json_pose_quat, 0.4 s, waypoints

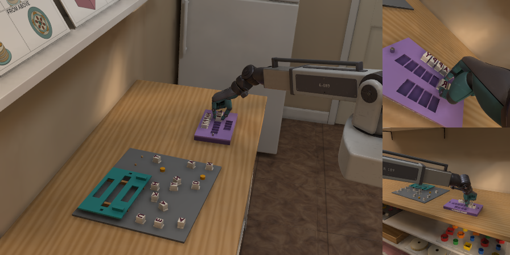R 657 -279 843, 4 0 -100, 99 17 4, 2, tips 15 31 121, 16 64 122, 7 33 70, -8 29 65, -17 31 57. Base. Camera 109 1528 1753, 31 -83 -46, -93 -37 5
{"arm": {"position": [0.657, -0.279, 0.843], "rotation": [0.014, 0.645, 0.764, 0.015], "gripper": 0.002, "thumb": [0.015, 0.031, 0.121], "index": [0.016, 0.064, 0.122], "middle": [0.007, 0.033, 0.070], "ring": [-0.008, 0.029, 0.065], "little": [-0.017, 0.031, 0.057]}, "base": [0.000, 0.000, 0.000]}

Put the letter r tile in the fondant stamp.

{"arm": {"position": [0.658, -0.280, 0.843], "rotation": [0.017, 0.644, 0.765, 0.019], "gripper": 0.006, "thumb": [0.015, 0.029, 0.122], "index": [0.016, 0.066, 0.122], "little": [-0.016, 0.031, 0.057]}}
